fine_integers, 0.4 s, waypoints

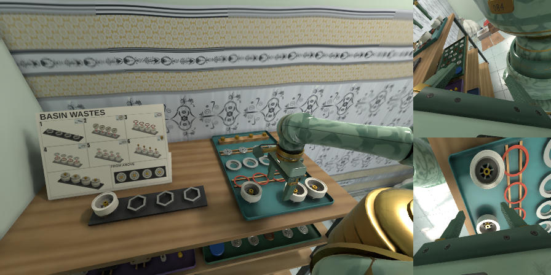R 286 -479 82, -1 0 -100, 85 -53 0, 79. L 272 37 -18, -35 -82 -45, -53 57 -63, 110. Base. Head -43 33. Camera 170 -61 503, 61 -57 -54, -68 -73 0
28582,-47922,8185,-27436,-15276,104,7942,27199,3681,-1842,4362,-22279,11555,11000,0,0,0,-7489,5752

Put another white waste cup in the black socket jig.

34683,-43243,7926,-27437,-15274,103,7942,27206,3679,-1844,4362,-22278,11556,11000,12,-4,2,-7488,5756
